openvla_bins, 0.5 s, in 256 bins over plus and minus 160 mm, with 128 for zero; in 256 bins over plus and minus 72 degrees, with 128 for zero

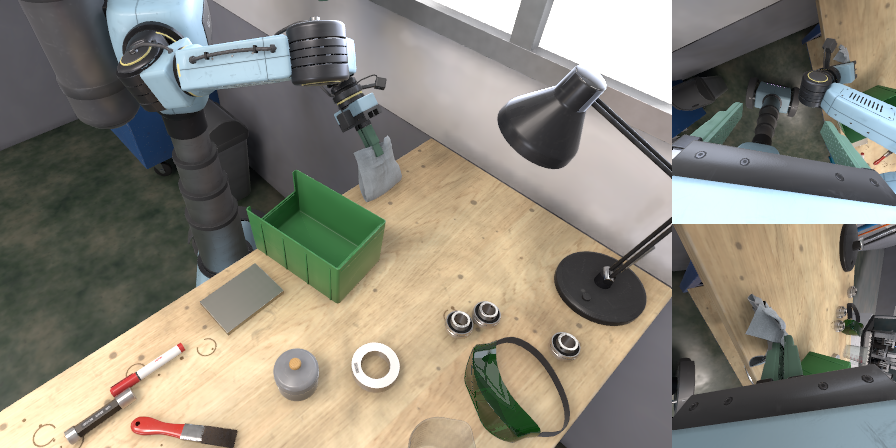R 92 -166 1079, 46 87 16, 46 -8 -88, 3. L -34 -501 972, 0 66 75, 15 75 -65, 110. Camera 804, 0 -66 -76

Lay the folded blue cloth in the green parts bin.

137 108 43 159 104 143 0 128 128 128 128 128 128 255
